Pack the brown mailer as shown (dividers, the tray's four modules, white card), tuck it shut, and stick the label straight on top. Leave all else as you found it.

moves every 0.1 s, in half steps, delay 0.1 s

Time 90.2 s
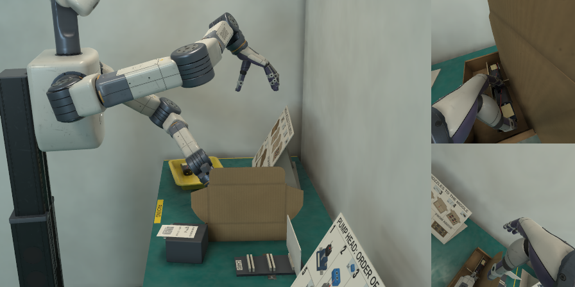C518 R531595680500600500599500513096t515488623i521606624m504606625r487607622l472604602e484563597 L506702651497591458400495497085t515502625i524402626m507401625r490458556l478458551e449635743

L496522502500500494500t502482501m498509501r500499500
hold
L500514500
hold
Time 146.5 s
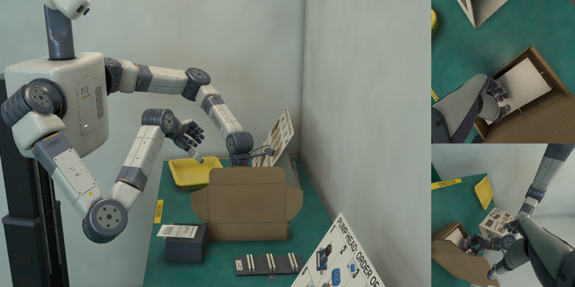C518 R480639647559577524485482597096t515488623i521606624m504606625r487607622l472604602e429650551 L521694659500574433500433426014t515468624i521439626m504439625r487438622l472436609e479603732

R485596510
R496612502501498501500
R500612500
R501608499
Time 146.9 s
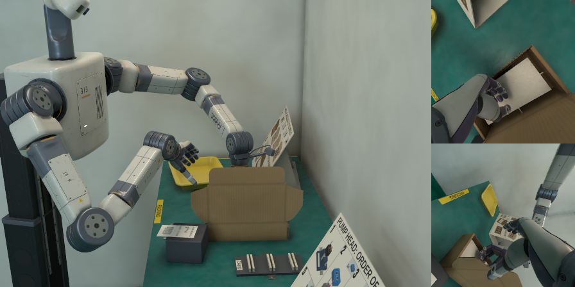C518 R478662649555579526485479597096t515488623i521606624m504606625r487607622l472604602e417656548 L521693658500574433500433426014t515468624i521439626m504439625r487438622l472436609e479603732

R501594499
R499564499 L500500500
R497530500
R500510500
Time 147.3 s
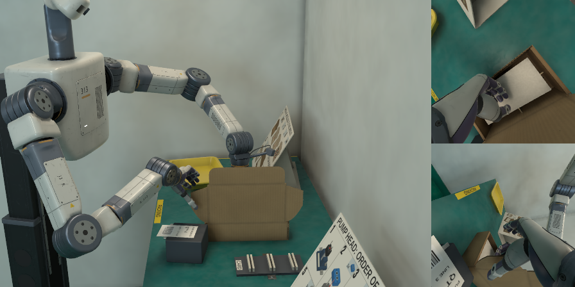C518 R478676648555579526484479597096t515488623i521606624m504606625r487607622l472604602e412658547 L521693658500574433500433426014t515468624i521439626m504439625r487438622l472436609e479603732

hold
hold
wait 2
R496498510 L500512500
R494498521500502500500 L500524500
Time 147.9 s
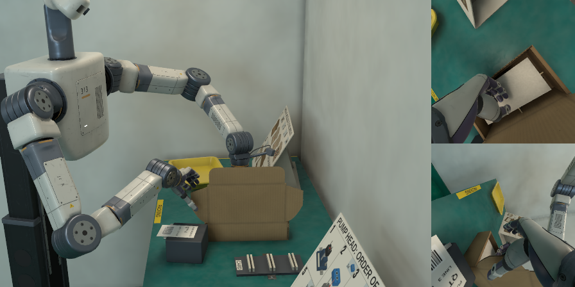C518 R478677648555579526485479597096t515488623i521606624m504606625r487607622l472604602e412658548 L521694658500574433500433426014t515468624i521439626m504439625r487438622l472436609e479604732

R494500521e494512524 L500524500
R495500520e495510520 L499516501
R498500526e502508524
R501500534e507508531 Lm500495502
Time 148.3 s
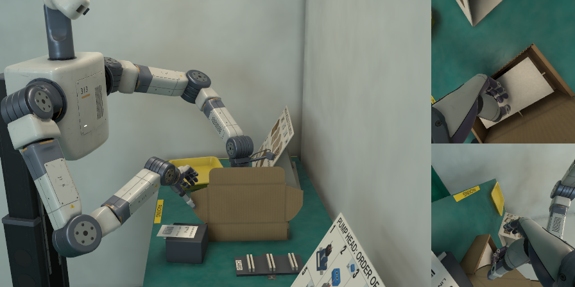C518 R477676653556579526485479597096t515488623i521606624m504606625r487607622l472604602e411660553 L521697659500574433500433426012t515468624i521439626m504443624r487438622l472436609e480605731

R508502538e511506535 Lm500494502
R513500539e517504535 Lm500493502
R521500536t499503501e521500533 Lm500492503
R528500532e525496529 Lm500491503
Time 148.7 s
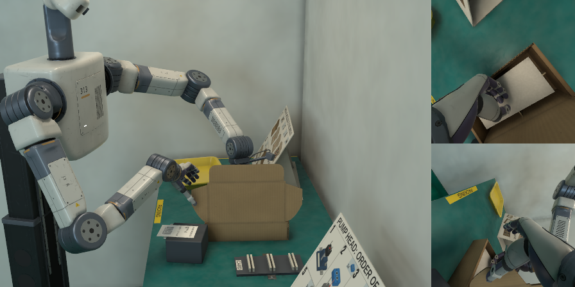C518 R478677661555579525486479597096t518484622i521606624m504606625r487607622l472604602e415661561 L521697658500575433500433425012t515468624i521439626m504443624r487438622l472436609e480605731

R535500524t496505502e528492523 Lm500491503
R537500518t495506502e526492519 L501508501m500490503
Rt494505501
R503498497t493505501 Lm500489503
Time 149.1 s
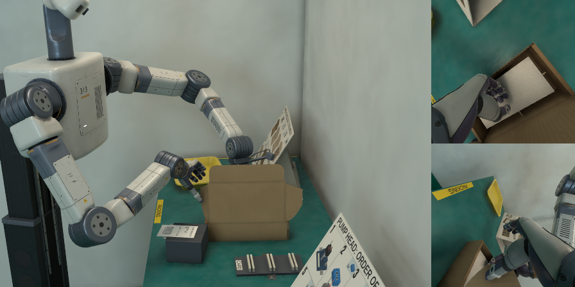C518 R485677666555579525486479597096t519487623i521606624m504606625r487607622l472604602e419660565 L521697658500575433500433425012t515468624i521439626m504442624r487438622l472436609e480605731

R477498484t493505501 Lm500488504
R462500476t494504501 Lm500487504
R472502483500498500500
R491502495t498500500 Lm499487504
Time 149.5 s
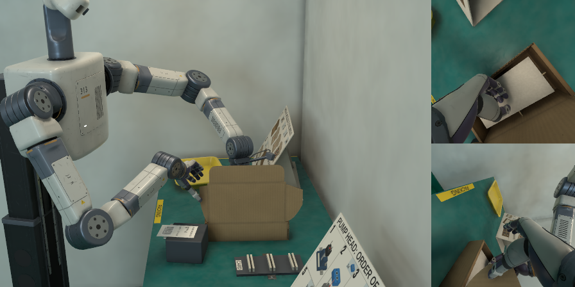C518 R479676662556579526485479597096t512491624i521606624m504606625r487607622l472604602e415661561 L521697658500575433500433425013t515468624i521439626m504441624r487438622l472436609e480605731

Lm499487504
Rt501499500
Lm500487504
Rt502499500 Lm500486503
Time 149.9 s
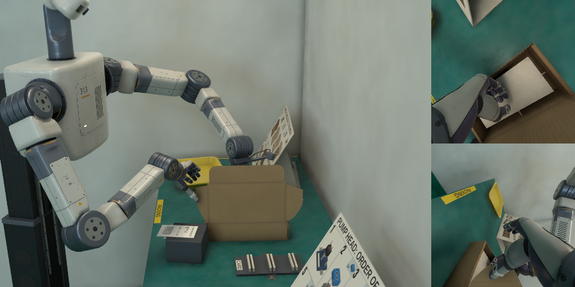C518 R479676662555579526485479597096t512490623i521606624m504606625r487607622l472604602e415661561 L521697658500575433500433425013t515468624i521439626m504440625r487438622l472436609e480605731

R503502500t502499500 Lm500486503
R506502500t502499500
Rt502499500
R504502501
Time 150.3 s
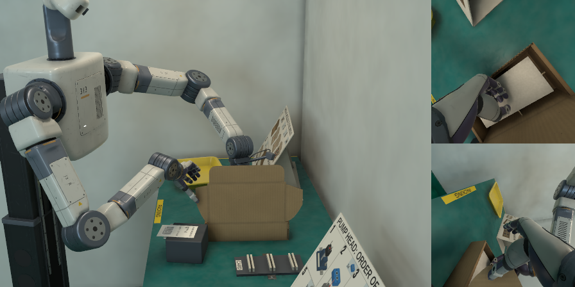C518 R479676662555579526485479597096t514488623i521606624m504606625r487607622l472604602e415661560 L521697658500575433500433425013t515468624i521439626m504440625r487438622l472436609e480605731

hold
Lm499486504
L502494504t500511500i500489499m500477502r500491500l500491500
L504468504i500489500m500475502
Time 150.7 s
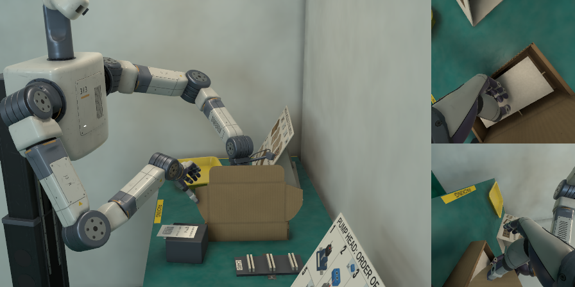C518 R479677662555579526485479597096t515487623i521606624m504606625r487607622l472604602e415661561 L521697658500575433500433425013t515468624i521439626m504440625r487438622l472436609e480605731

L510448504496514502500m500475500r500491500l500491500
L521442503490540499500m500494499e499470513
L528444505489556498500m500509499
L531446505489560500500m500514499r500499500
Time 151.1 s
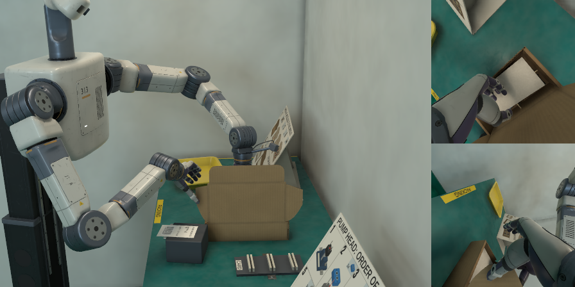C518 R479677662555579526485479597096t516487623i521606624m504606625r487607622l472604602e415661561 L524686659487572432485430430042t515478624i521428626m504414626r487428622l472426609e479599734

Rt499501500 L533450503490560502500m500511499
L534450502492562500500
L533448500494562500500
L531448499494562500500m500501500
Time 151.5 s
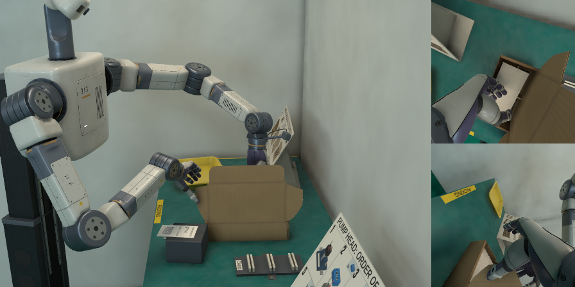C518 R479677662555579526485479597096t516487623i521606624m504606625r487607622l472604602e415661561 L530674660456567440457426448036t515479624i521428626m504427625r487427622l472426609e482597730

Rt499502501 L532450497496562499500
L532452497498562496500e524482454
L531454496500562494500e522476452
L531456493501560490500e521478454
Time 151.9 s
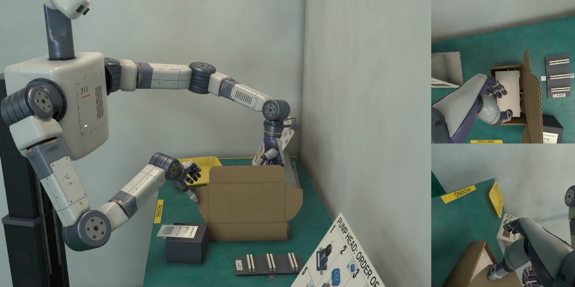C518 R479677662555579526485479597096t515488623i521606624m504606625r487607622l472604602e415660561 L536663661435567465438426475036t515479624i521428626m504428625r487427622l472426609e487594720

L532462492499560486500e517484458
L534466490498560485500e518484457
L536470487497560483500
L539476484496558480500
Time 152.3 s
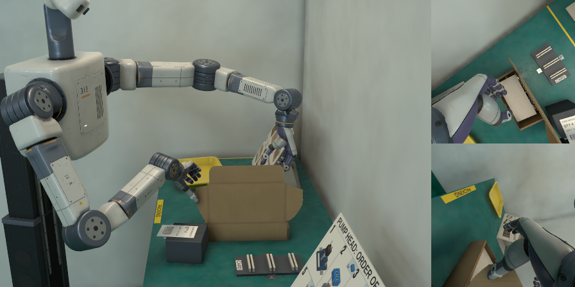C518 R479677662555579526485479597096t515488623i521606624m504606625r487607622l472604602e415661561 L543655660432574495426433507036t515479624i521428626m504428625r487427622l472426609e491590710

L540482483492556476500
L542490481488556475500
L543496483485554475500
Rt499500500 L542500479481554477500
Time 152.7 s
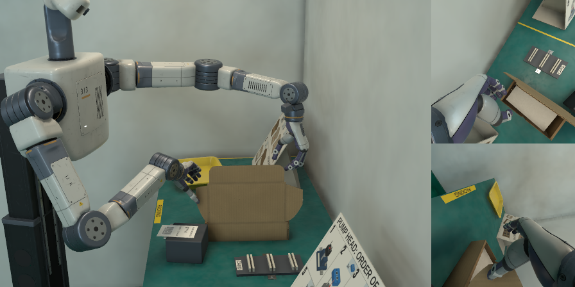C518 R479677662555579526485479597096t515488623i521606624m504606625r487607622l472604602e415661561 L553652657449585516427448544036t515479624i521428626m504428625r487427622l472425609e492590705

L537504477478552477500
L530506476475552477500e500514494
L519512477474550478500
L508518474470550480500
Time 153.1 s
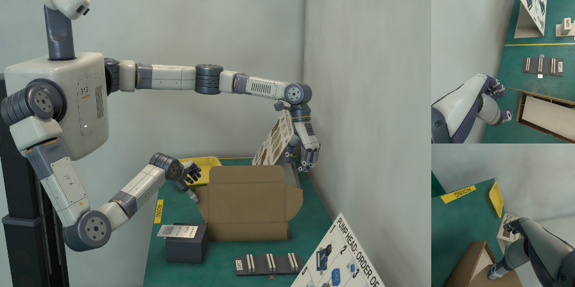C518 R479677662555579526485479597096t515488623i521606624m504606625r487607622l472604602e415661561 L561653652469594517441467574036t515479624i521428626m504428625r487427622l472425609e493593703

Rt500501500 L496524472468548484500
L490526472468544490500
L489522476474534492500
L494514486484518496500
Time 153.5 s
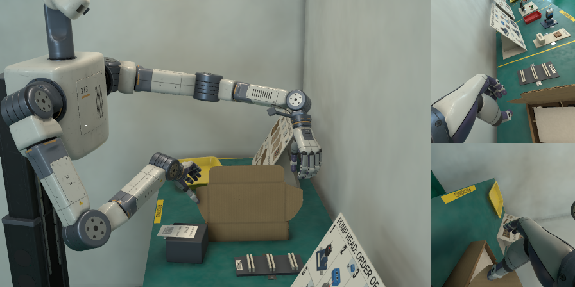C518 R479677662555579526485479597096t515488623i521606624m504606625r487607622l472604602e415661561 L561658645485599501473495596036t515479624i521428626m504428625r487427622l472425609e491602702

L497506494493508499500
L499502499
L500498500500502500500
hold
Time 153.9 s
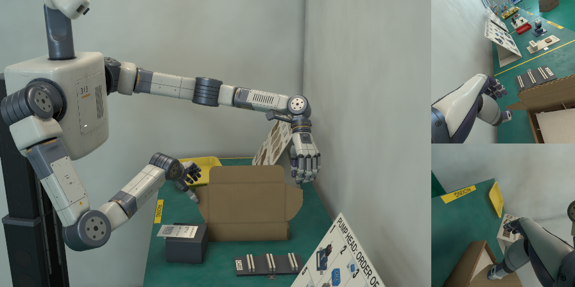C518 R479677662555579526485479597096t515488623i521606624m504606625r487607622l472604602e415661561 L561659643486599497478500598036t515479624i521428626m504428625r487427622l472425609e491603701

hold
hold
Rt500502500
hold
Rt500502500 Le497514497
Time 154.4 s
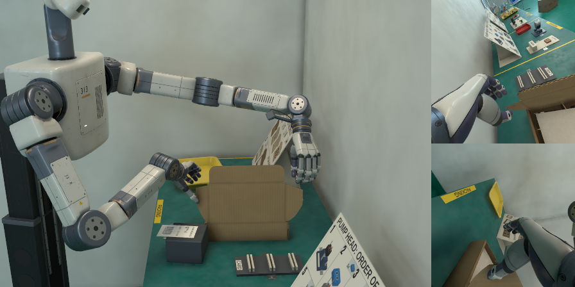C518 R479677662555579526485479597096t515488623i521606624m504606625r487607622l472604602e415661561 L561659643486599497479500598036t515479624i521428626m504428625r487427622l472425609e491603701

Rt500503500 Le494526495
Rt500504501 Le495524493
Le495522490
Le495522487
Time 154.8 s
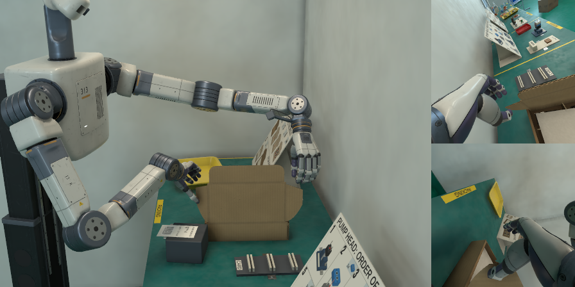C518 R479677662555579526485479597096t516491623i521606624m504606625r487607622l472604602e415661561 L561659643486599497479500598036t515479624i521428626m504428625r487427622l472425609e490608699

Le495520487
Le494522486
Le494522483
hold
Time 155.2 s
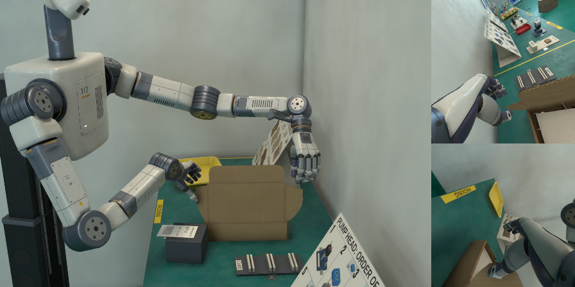C518 R479677662555579526485479597096t516491623i521606624m504606625r487607622l472604602e415661561 L561659643486599497479500598036t515479624i521428626m504428625r487427622l472425609e489613696

Rt499502500 Le497508492
hold
hold
hold
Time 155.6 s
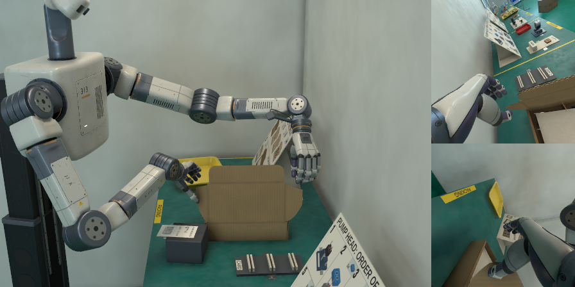C518 R479677662555579526485479597096t516492623i521606624m504606625r487607622l472604602e415661561 L561659643486599497479500598036t515479624i521428626m504428625r487427622l472425609e489614695

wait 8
L496522499t500495500i500506500m500505500r500506500l500504500
L493544496500502500500
L491552497i500507500m500505500r500506500l500505500
L493548499t500496500i500507500m500505500r500506500l500505500
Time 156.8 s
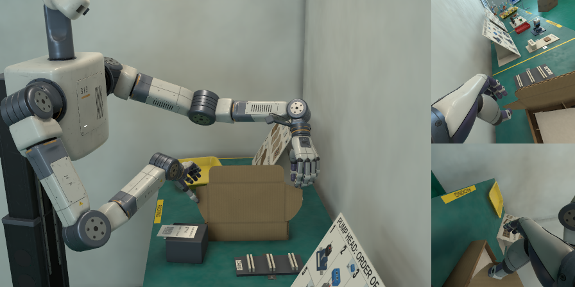C518 R479677662555579526485479597096t516492623i521606624m504606625r487607622l472604602e415661561 L559665643486599497480500598027t515475624i521433626m504432625r487432622l472429609e488617694

L496530499t500496500i500506500m500505500r500506500l500505500
Li500507500m500505500r500506500l500506500
Lt500496500i500507500m500505500r500506500l500506500
Lt500496500i500507500m500505500r500506500l500506500
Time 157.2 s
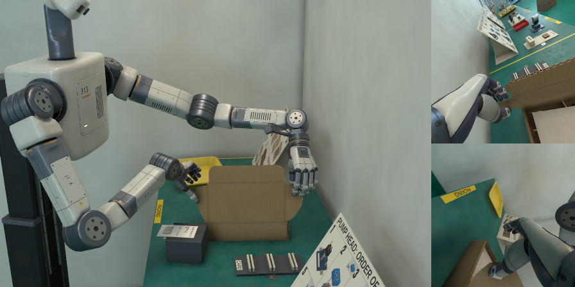C518 R479677662555579526485479597096t516492623i521606624m504606625r487607622l472604602e415661561 L559670643486599497480500598017t515471624i521441626m504438625r487439622l472435610e487619694

Lt500496500i500507499m500505500r500506500l500506500
Lt500496500i499506499m500505500r500506499l500506500
Lt499495500m500505500r500501499l501506500
Lt499495500m500506500l501505500
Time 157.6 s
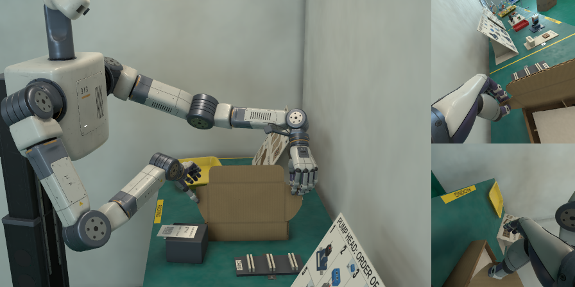C518 R479677662555579526485479597096t516492623i521606624m504606625r487607622l472604602e415661561 L559670643486599497480500598005t516466624i521449625m504444626r487445622l472443610e487619694

Lt500499500m500501500r500501500l500505500
Lt501490496i500506498m500502498r501502499l500505500
Lt502480492i499511495m500504497r501503499
Lt503474488i499514493m501506496r501504498
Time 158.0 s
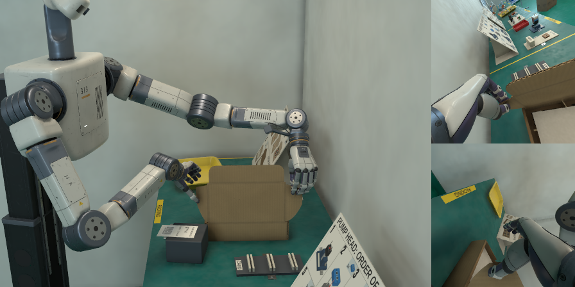C518 R479677662555579526485479597096t516492623i521606624m504606625r487607622l472604602e415661561 L559670643486599497480500598000t515464624i521450625m504446625r487445622l472449610e487619694

Lt503476489
Lt503474488i499515493m501507497l500501499
Lt503473488i498517493
hold
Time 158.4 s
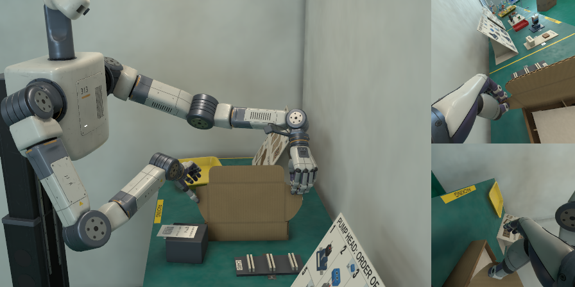C518 R479677662555579526485479597096t515492623i521606624m504606625r487607622l472604602e415661561 L559670643486599497480500598000t515462623i521450625m505447624r488445621l473451609e487619694

Li498517492r500504498
L500500503500496500500
R500498506 L499500507501484499500
R502496510500502500500 L496500510503470500500
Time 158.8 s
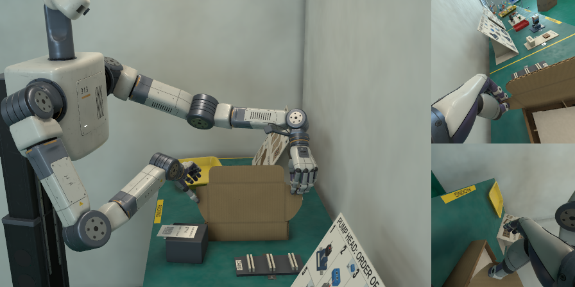C518 R479677662555579526485479597096t515492623i521606624m504606625r487607622l472604602e415661561 L559670643487599497477500597000t515462624i523451625m505448625r487446621l472451609e486621696

R500496511 L495498512500464500500
R502496510 L495498512500462500500
R505496507 L495500509500464500500t504472487
R507494504 L493502505500464500500
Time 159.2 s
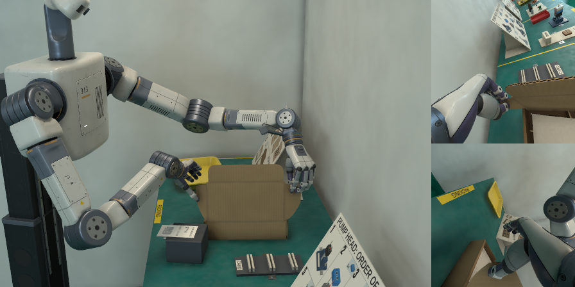C518 R480676665555579525486479597096t516492623i521606624m504606625r487607622l472604602e416661563 L558670645488599494452499588000t515462624i523452625m505447625r487445621l472451609e481627706

R507494504 L492500506500464500500e480516539
R507494504 L490498507499464501500e482510537
R507494504 L492498509499462501500e480512530
R507492504 L490502507500462500500
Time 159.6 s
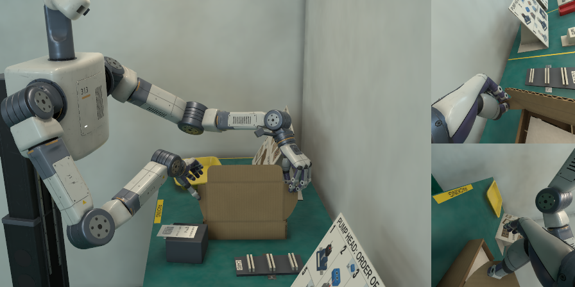C518 R481675665555579525486479597096t518493623i521606624m504606625r487607622l472604602e417660564 L557670647490599490430500572000t515462624i523452625m505447625r487445621l472451609e477630713

R509492503t496500500 L492502506500464500500
R509494503 L490502505500464500500
R509494503t495501500 L490500505500462500500
R510492501t494501500 L490500505500464500500
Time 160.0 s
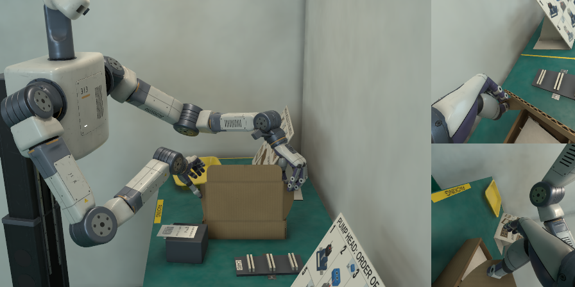C518 R483673666555579525486479597096t518492623i521606624m504606625r487607622l472604602e419660565 L555670648494599488413500549000t515462624i523452625m505447625r487445621l472451609e473633717

R510492501 L490502505501464501500
R507494501t493501500 L489502503501462501500t505473487i496517491r501505498
R507494501t492501500 L487502502501462501500
R508494500 L487500502500464500500
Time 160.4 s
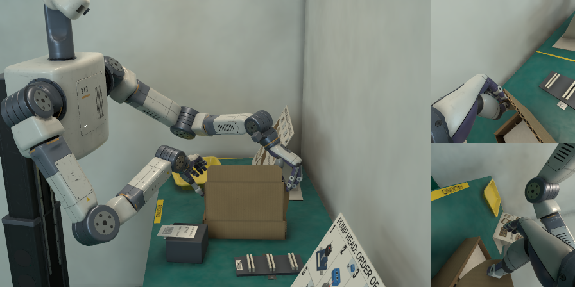C518 R484672666555579525486479597096t518493624i521606624m504606625r487607622l472604602e420659566 L553670649497599487403500523000t516462623i522450625m505447625r487446621l472451609e470636717

R508494500 L489500500500464500500
R509496503t493500499 L489502503499466501500
R506502511t493500499 L494508516486478503500t503475488i497520490
R504508520t493500499 L495514528473492502500
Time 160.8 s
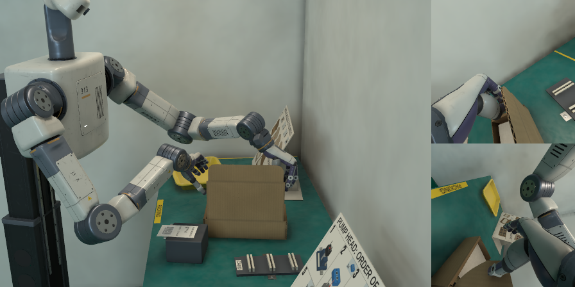C518 R486671667555579525486478597096t516494624i521606624m504606625r487607622l472604602e421659567 L551670649501599484400501498000t517461623i522449626m505448625r488447620l472451609e468640716

R502514527 L497518538468498503500
R502518527 L499520540465500503500
R502520524 L500524538463500501500e462506547
R502522521t496500500 L501526537463500501500
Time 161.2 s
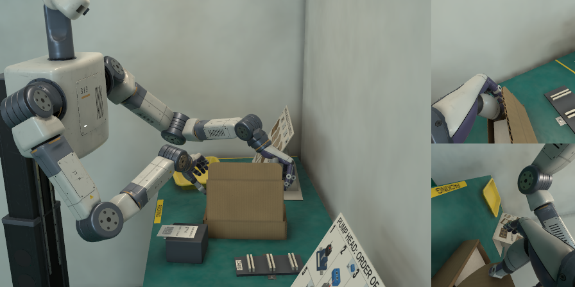C518 R486674672555579525486479597096t513494623i521606624m504606625r487607622l472604602e421659571 L551673656501591459400499496000t517461623i522449626m505448624r488448620l472451609e459642726

R502524521 L500530535465500503500i497521490r501501500
R501524520500500500500t499500500 L500532533465500503500
R494514516 L500532530466500501500
R486500509t500499500 L499532524472502501500
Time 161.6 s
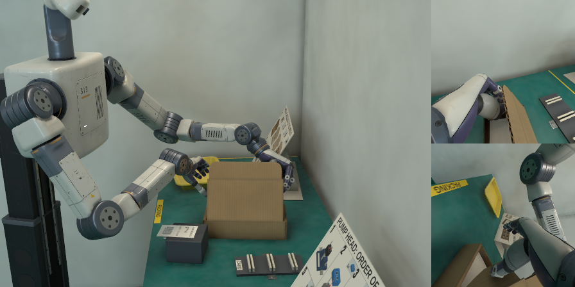C518 R486679677556579525487479597096t512494624i521606624m504606625r487607622l472604602e420660575 L551677662500577436400497496000t517461623i521449626m505448624r488448620l472451609e453644731

R483480503t500499500 L499528518477502501500
R480468501t501496500 L498524514480500501500
R479464499t502495500 L496524513482500502500
R480466501t502495499e492504506 L498524511485500502500
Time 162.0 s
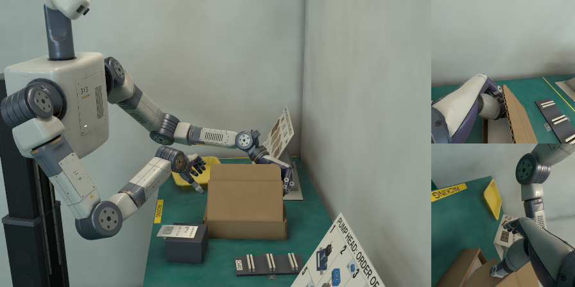C518 R482674677556579525486479597096t513491624i521606624m504606625r487607622l472604602e419661575 L552681665500565424400497497000t517461623i521449626m505448624r488448620l472451609e450646731

R490480502 L497516506492500500500
hold
Lt502475489i498522489
hold
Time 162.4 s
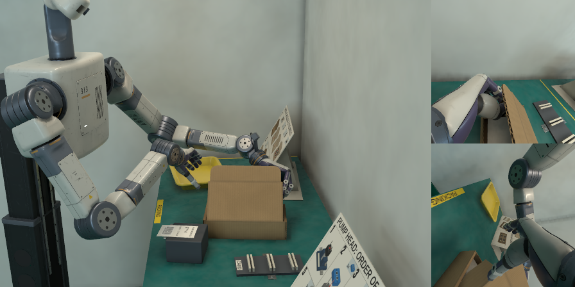C518 R480671678556579525486479597096t515487623i521606624m504606625r487607622l472604602e419661576 L552682666501560420400497497000t517461623i521449626m505448624r489448620l472451609e449647730

hold
hold
R497498500
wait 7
Lt501475489m500505498r499500500
R490486485507502510500
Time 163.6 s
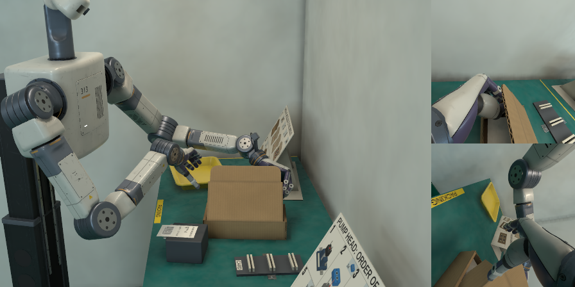C518 R479670678556579525486479597096t515487623i521606624m504606625r487607622l472604602e419661576 L552682666501560420400497497000t517461623i521449626m505448624r489448620l472451609e449647730

R474462457519508529500 Li498523488
R486456433527512541500
R523472420530512544500
R555492417534512543500e506486438
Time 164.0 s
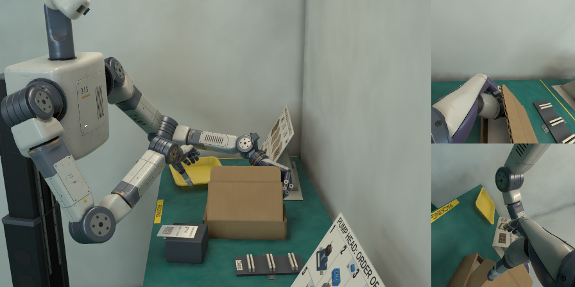C518 R476664667539585535499463593096t515487623i521606624m504606625r487607622l472604602e415662566 L551682666501560420400497497000t516461624i521449626m505448625r487447621l472451609e449647730

R576508418538514541500e513480436
R584524425538514538500e506488462
R582540435541514535500
R580556449542512534500
